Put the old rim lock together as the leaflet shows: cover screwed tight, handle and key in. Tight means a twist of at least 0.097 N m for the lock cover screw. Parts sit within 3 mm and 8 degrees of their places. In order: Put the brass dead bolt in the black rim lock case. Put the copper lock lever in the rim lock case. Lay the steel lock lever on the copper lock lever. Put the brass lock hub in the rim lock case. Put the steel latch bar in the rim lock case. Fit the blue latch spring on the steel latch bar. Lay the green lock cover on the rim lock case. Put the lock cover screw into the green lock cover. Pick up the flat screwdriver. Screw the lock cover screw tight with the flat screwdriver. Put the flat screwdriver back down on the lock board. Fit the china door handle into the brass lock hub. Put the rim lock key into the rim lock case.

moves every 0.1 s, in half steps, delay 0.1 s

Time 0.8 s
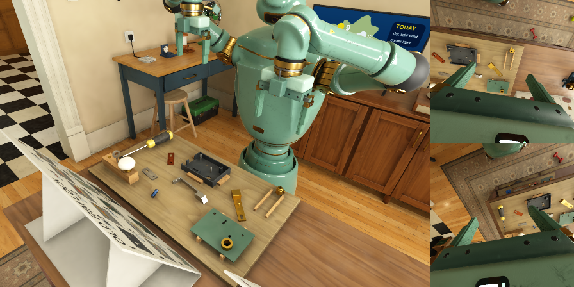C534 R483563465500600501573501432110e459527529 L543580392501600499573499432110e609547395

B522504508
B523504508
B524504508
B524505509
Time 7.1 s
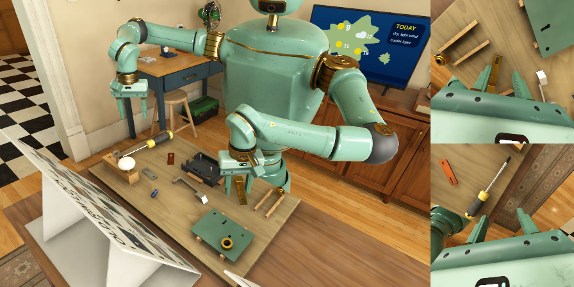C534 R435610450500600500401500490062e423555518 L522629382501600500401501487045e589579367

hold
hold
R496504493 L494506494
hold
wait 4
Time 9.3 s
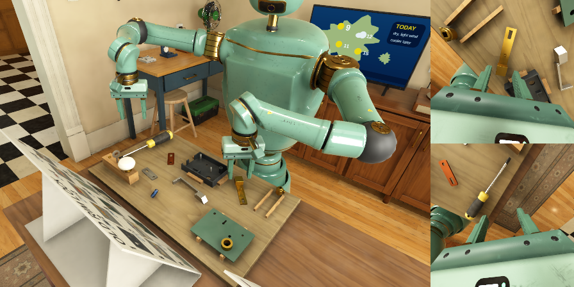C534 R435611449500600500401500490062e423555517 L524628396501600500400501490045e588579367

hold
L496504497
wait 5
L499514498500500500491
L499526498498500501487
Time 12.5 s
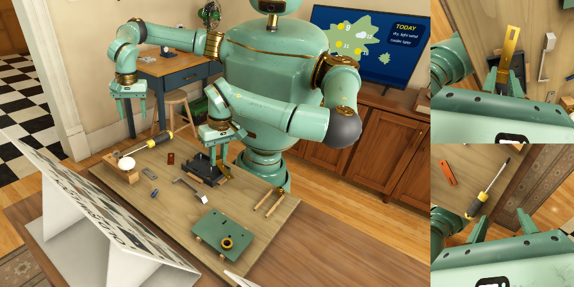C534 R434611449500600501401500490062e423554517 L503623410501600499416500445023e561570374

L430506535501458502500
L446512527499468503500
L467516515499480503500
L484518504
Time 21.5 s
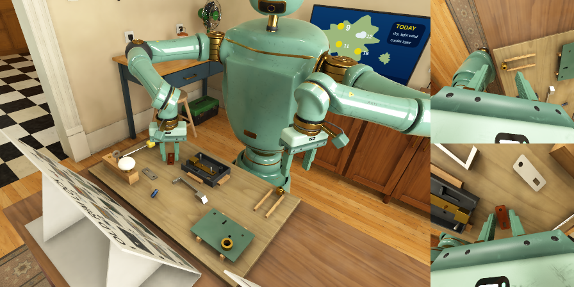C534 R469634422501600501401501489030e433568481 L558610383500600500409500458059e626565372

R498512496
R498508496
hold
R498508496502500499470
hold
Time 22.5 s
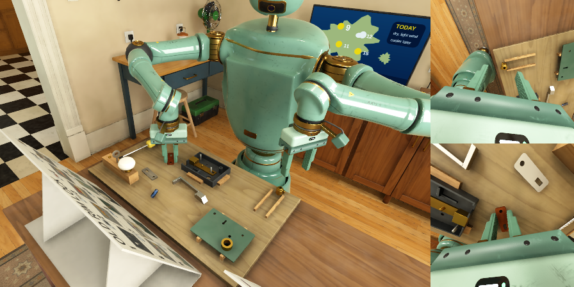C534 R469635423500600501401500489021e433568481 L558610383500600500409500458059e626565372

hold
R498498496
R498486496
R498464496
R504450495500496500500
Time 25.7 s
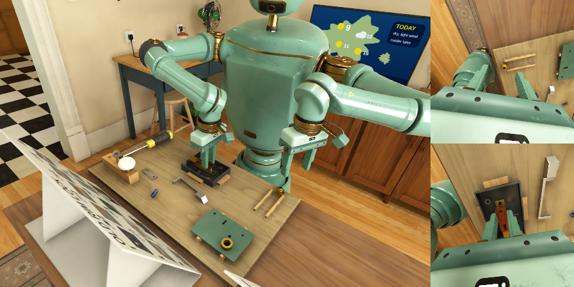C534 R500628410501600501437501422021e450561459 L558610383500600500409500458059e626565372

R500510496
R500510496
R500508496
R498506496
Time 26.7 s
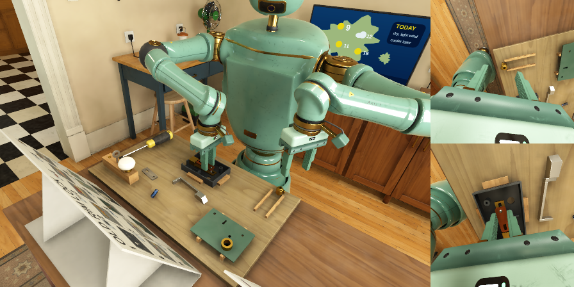C534 R500631410501600501438501422021e450563459 L558610383500600500409500458059e626565372

R499518498
R498512496
R500506496
hold
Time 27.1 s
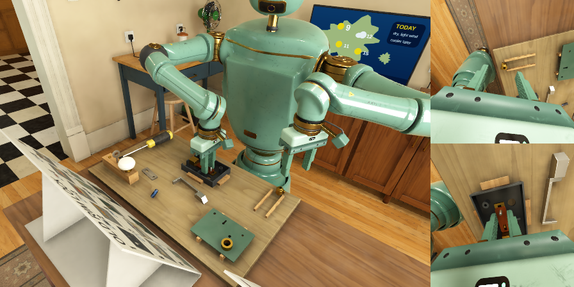C534 R500633410500600501438501422021e450564459 L558610383500600500409500458059e626565372

hold
R498504496500500500510
R498504496500500500505
hold
R501502497
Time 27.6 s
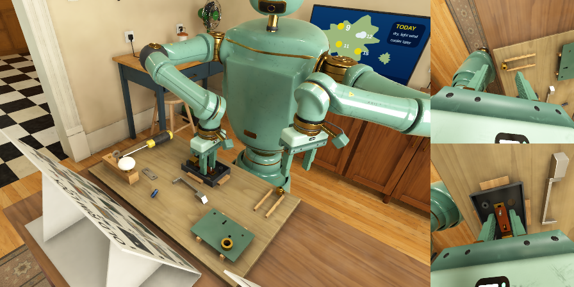C534 R500633410500600500437500422028e450564459 L558610383501600500409500458059e626565372

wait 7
R500504496
hold
hold
hold
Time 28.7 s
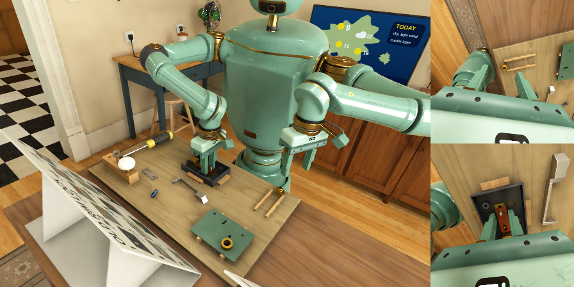C534 R500633410500600500437501422026e451564459 L558610383500600500409500458059e626565372

R499492498
R498480496
R495464496
R486454494503502501503
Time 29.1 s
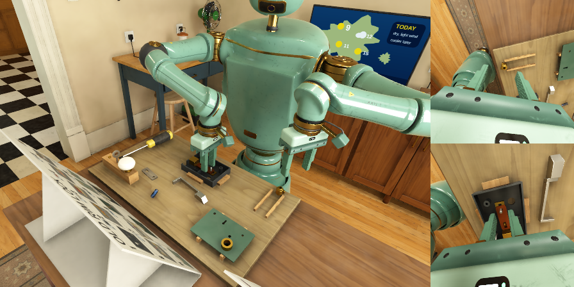C534 R500629410500600500437500422026e450561460 L558610383500600500409500458059e626565372

R456464490503504501500
R425480483500506500504
R407494479499508498500
R403500480500508500503
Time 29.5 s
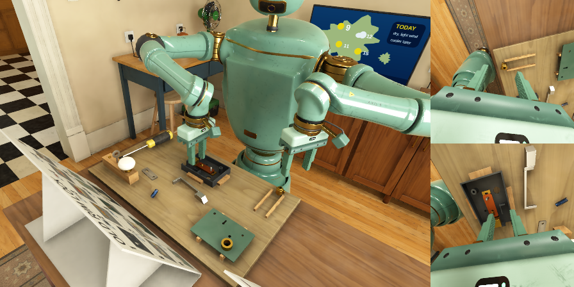C534 R486623408500600501434501425033e445558464 L558610383500600500409500458059e626565372

R402502478500508500500
R403502480500508500503
R410506480500508500500
R422510481500506500500
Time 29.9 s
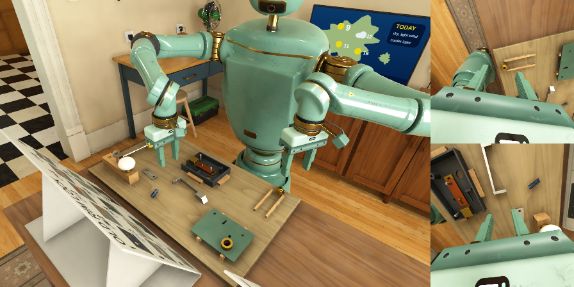C534 R466623404501600501430501429039e441558469 L558610383500600500409500458059e626565372

R444518485501504502500
R462528489
R482528492
R492522493
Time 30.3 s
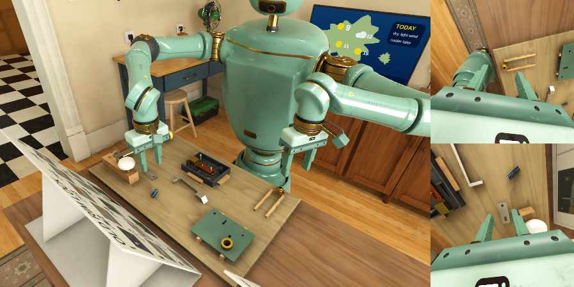C534 R457627403500600501429501430039e441561468 L558610383500600500409500458059e626565372

R497514495
R497510495
hold
hold
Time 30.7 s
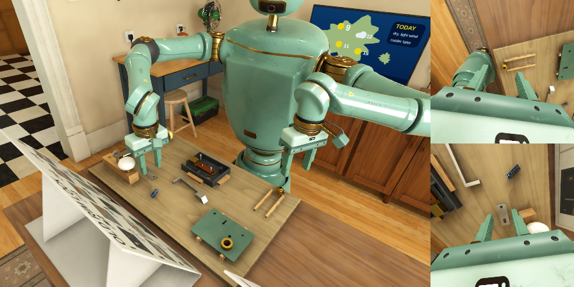C534 R457629403500600501429501430039e441562468 L558610383500600500409500458059e626565372

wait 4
R497514495499502498493
R498524496501502497491
R498526496
R497524495
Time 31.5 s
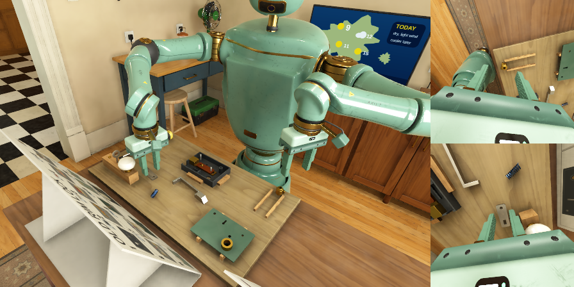C534 R457631403501600501428501431030e441563469 L558610383500600500409500458059e626565372

R497520495
R497518495
hold
hold
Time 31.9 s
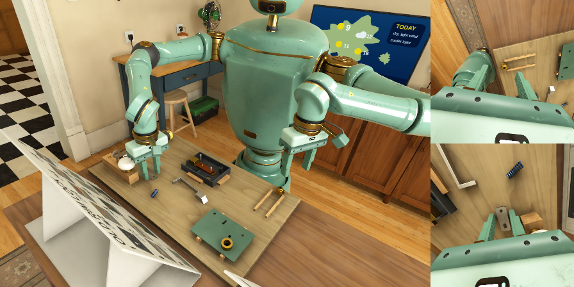C534 R457635403501600501428501431030e441565468 L558610383500600500409500458059e626565372

R499504494500500500470
hold
hold
R497504495
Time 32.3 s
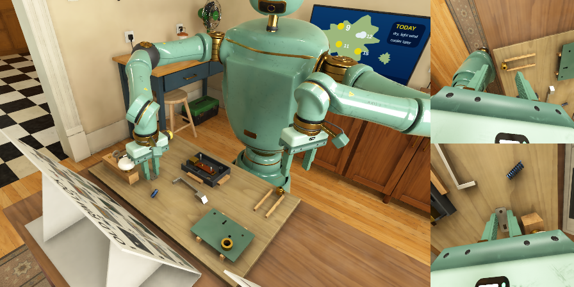C534 R457635403501600501428501431021e441565468 L558610383500600500409500458059e626565372

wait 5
R495506496
hold
hold
R497496495
R497482495
R497464495
R505454497
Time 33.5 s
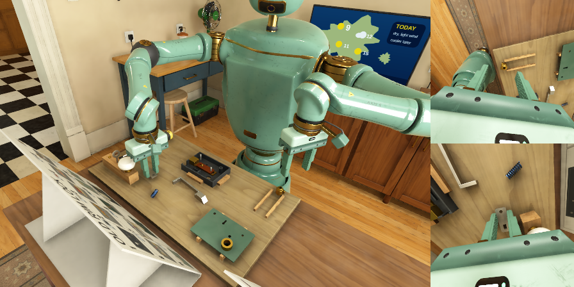C534 R457632403501600501428501431021e441564468 L558610383501600500409500458059e626565372

R532456501500498500500
R562470505500494500500
R583486510502492499500
R590498511502492499500
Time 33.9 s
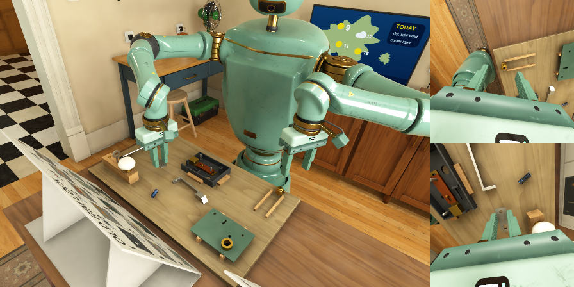C534 R467624405500600500430501429021e441558469 L558610383501600500409500458059e626565372

R593504512502492499500e510492490
R594504511502492499500
R587504510500492500500
R578504510499494498500
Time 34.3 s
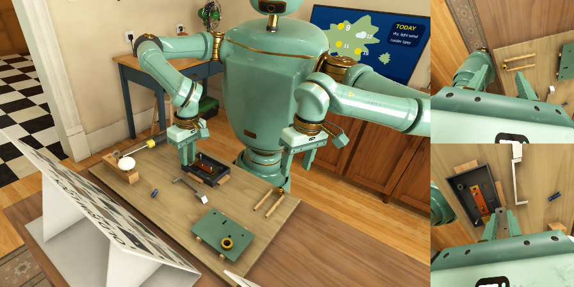C534 R490624408500600501435501424021e447558463 L558610383501600500409500458059e626565372

R560508506501494497500
R545514503
R525518500
R510518497
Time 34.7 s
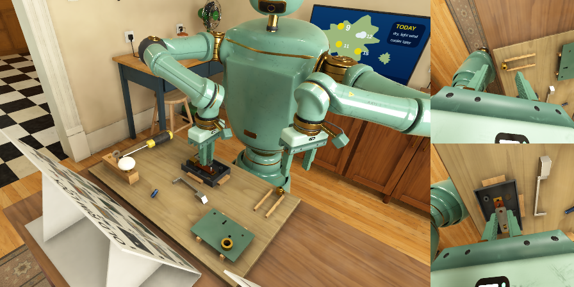C534 R500626410501600501437501422021e450560460 L558610383501600500409500458059e626565372

R501514497
R498510496
hold
hold
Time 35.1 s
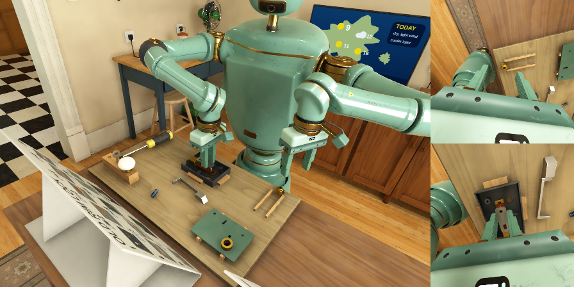C534 R500627410501600501437502422021e450561459 L558610383500600500409500458059e626565372

hold
hold
hold
R501502497
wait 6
R501504497500498500500
R501506497
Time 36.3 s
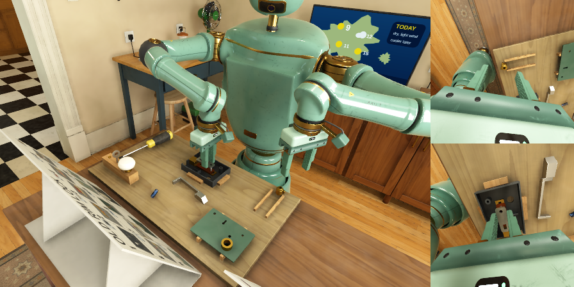C534 R500627410501600501437501422021e450561459 L558610383500600500409500458059e626565372

R498508496
R498508496
R498510496
R500510496
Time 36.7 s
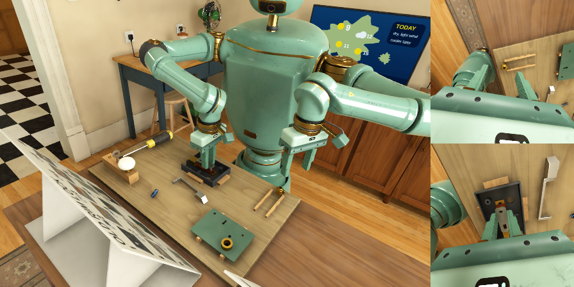C534 R500628410501600501438501422021e450561459 L558610383500600500409500458059e626565372

R500508496
R500508496
hold
hold
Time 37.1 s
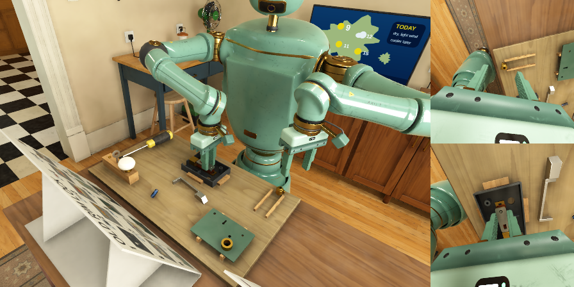C534 R501630410501600501438501422021e450562459 L558610383500600500409500458059e626565372

hold
R499508498
R499512498
R498514496
R498514496
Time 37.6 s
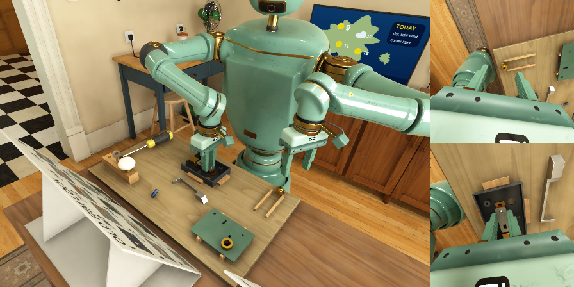C534 R500631410501600501438501422021e450563459 L558610383500600500409500458059e626565372

R500510496
hold
hold
hold
R498504496500500500510
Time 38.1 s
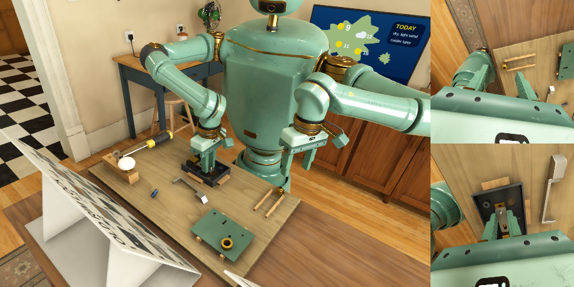C534 R501632410501600501438501422021e451564459 L558610383500600500409500458059e626565372

R498504496500500500505
hold
hold
hold
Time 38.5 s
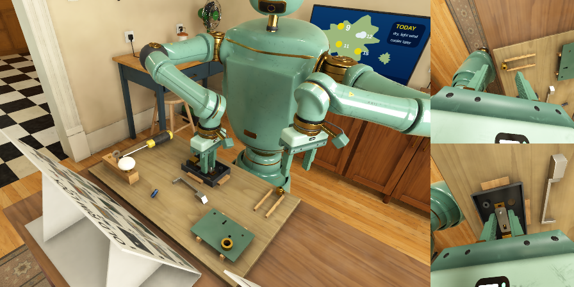C534 R500632410501600501438501422026e450564459 L558610383500600500409500458059e626565372

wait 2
R500490496 L494514501501500502497
R501478497 L487526505501500502488
R499462498 L479542511
R495446498500502500503 L475556516500500500497
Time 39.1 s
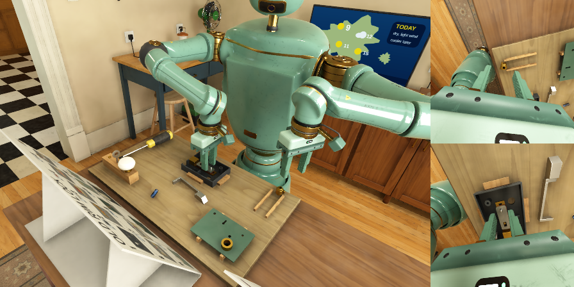C534 R501627410501600501438501422026e450561460 L556615385500600500409500458047e624568371

R481436499500508500500 L477556512
R463434499500516500505 L483546507500500500500
R433456502502532499500 L490532503
R407480500502544499505 L496522500
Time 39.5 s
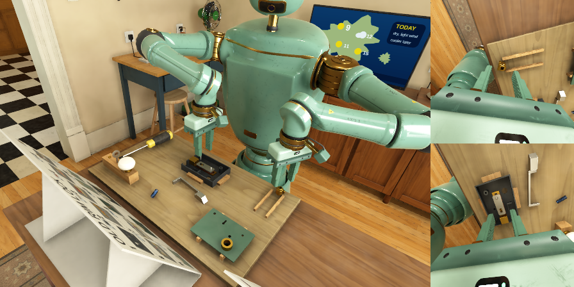C534 R492614411501600500428501431034e446553465 L553624387500600500409500458044e621573370

R394494502503550501500 L496514497
R394496502501550502506
R393496503501552502500 L499504498
R393496503500552500506 L499504498
